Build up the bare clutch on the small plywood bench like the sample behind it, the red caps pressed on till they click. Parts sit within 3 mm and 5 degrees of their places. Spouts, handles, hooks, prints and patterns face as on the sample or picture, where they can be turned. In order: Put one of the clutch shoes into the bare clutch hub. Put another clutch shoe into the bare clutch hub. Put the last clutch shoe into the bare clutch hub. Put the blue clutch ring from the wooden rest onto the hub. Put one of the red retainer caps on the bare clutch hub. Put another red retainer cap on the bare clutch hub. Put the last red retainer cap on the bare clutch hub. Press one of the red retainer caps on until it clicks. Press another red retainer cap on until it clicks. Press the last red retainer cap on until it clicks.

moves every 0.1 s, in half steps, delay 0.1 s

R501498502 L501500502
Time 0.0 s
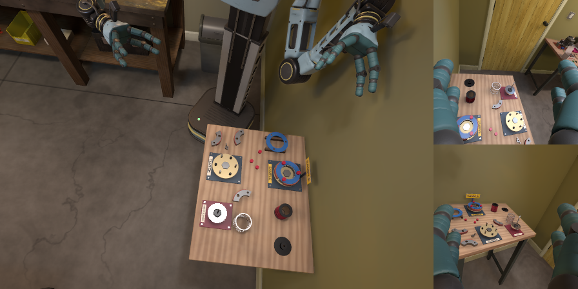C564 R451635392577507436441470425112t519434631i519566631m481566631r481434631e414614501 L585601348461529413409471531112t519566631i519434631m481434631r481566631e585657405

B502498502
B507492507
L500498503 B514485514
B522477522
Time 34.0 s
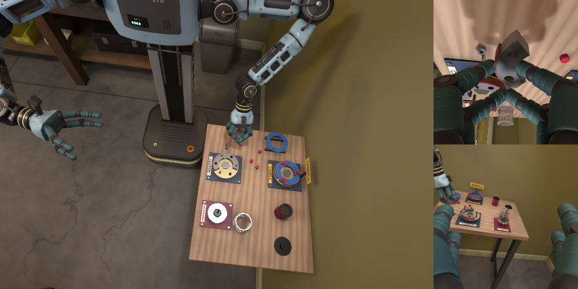C564 R420649326597507475478470407112t519434631i519566631m481566631r481434631e339628409 L538706357504591458600500509017t519516630i519483631m481495626r481505626e582612421

L489482458500448500500
L489482458499448498500
L489484458499448498500
L487486456499448498500
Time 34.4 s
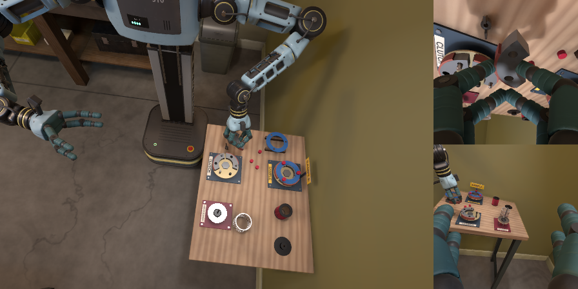C564 R420649326597507475478470407112t519434631i519566631m481566631r481434631e339628409 L537703351514591461594500534017t519516630i519483631m481495626r481505626e582624419

L487488456499448498500e463602461
L487488456499448498500
L486488457499448498500
L486490457500448500500
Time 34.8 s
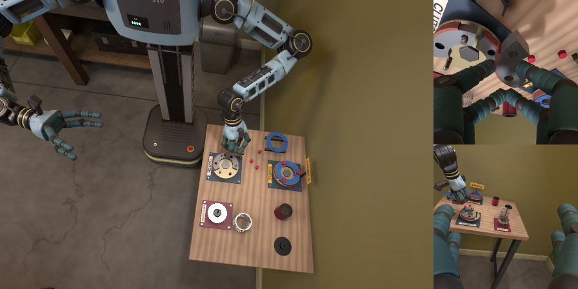C564 R420649326597507475478470407112t519434631i519566631m481566631r481434631e339628409 L535701342527591468578500563017t519516630i519483631m481495626r481505626e575644412

L486492457498448501500
L486494457498448501500
L486496457499448498500
L486498457499450498500
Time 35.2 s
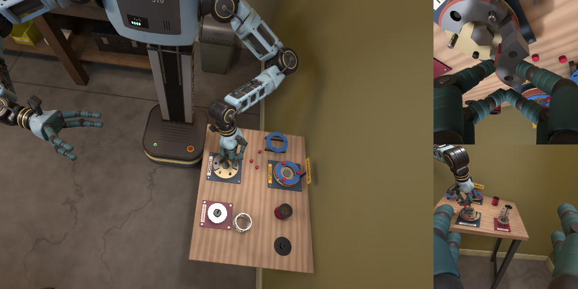C564 R420649326597507475478470407112t519434631i519566631m481566631r481434631e339628409 L533701335535591477556500583017t519516630i519483631m481495626r481505626e565654403

L486500457499450498500
L484502459499450498500t500481491i500531481
L486504460497450500500
L487508465498454501500
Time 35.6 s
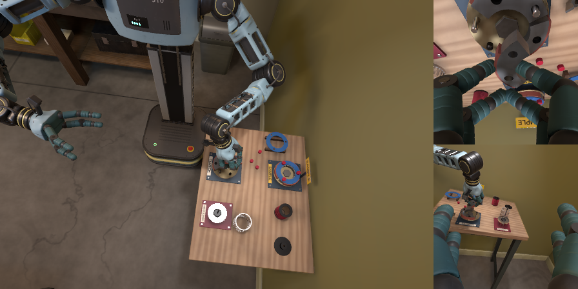C564 R420649326597507475478470407112t519434631i519566631m481566631r481434631e339628409 L532701329540591486533499594017t519516630i519483631m481495626r481505626e557658396

L489512470498458501500
L492514481500466500500
L496514488499474498500
L498510494499484498500
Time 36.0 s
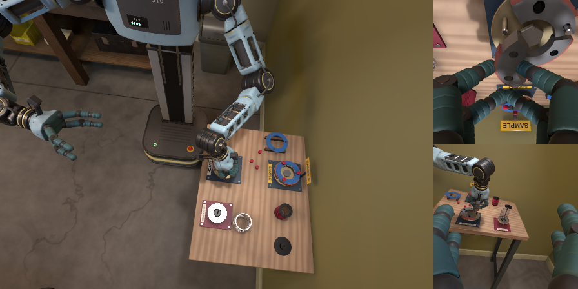C564 R420649326597507475478470407112t519434631i519566631m481566631r481434631e339628409 L530703324542591497509499600017t519516630i519483630m481495626r481505626e548660390

hold
hold
hold
hold
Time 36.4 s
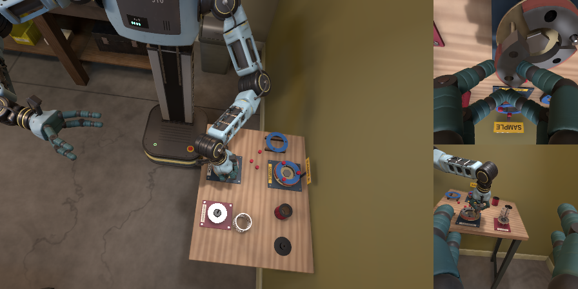C564 R420649326597507475478470407112t519434631i519566631m481566631r481434631e339628409 L530704323543590499502500600017t519516630i519483630m481495626r481505626e546660389

L500502503
L498506504497500500500
L499508506496498498500
L498508504
L500506503
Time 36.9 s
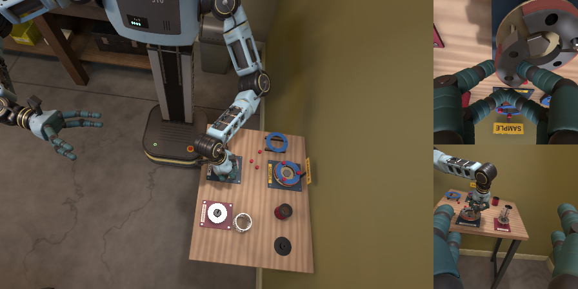C564 R420649326597507475478470407112t519434631i519566631m481566631r481434631e339628409 L529706323543590498501501600017t519516630i519483630m481495626r481505626e546661389

L500508503500500500500
L501510502
L501510502
L500512503
